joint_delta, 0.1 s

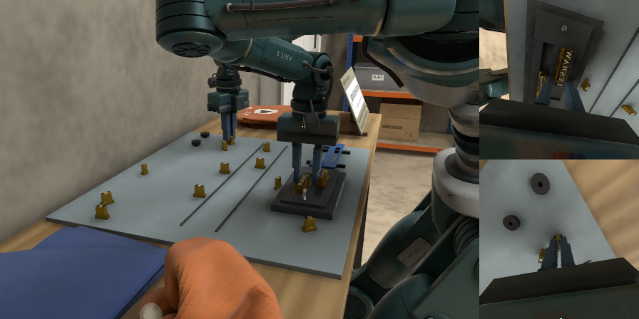R joints 85 38 -106 84 -91 70 -109, 512 -211 33, 0 1 -100, -40 -91 -1, 8. L joints 88 17 -114 128 -107 73 26, 249 32 44, 0 0 -100, 100 2 0, 25. Torso joints 393. Base. Camera 101 795 355, 33 -88 -34, -94 -35 -1

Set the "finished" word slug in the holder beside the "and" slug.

R500500500500500500500497 L513503514509519508499506 B500500500
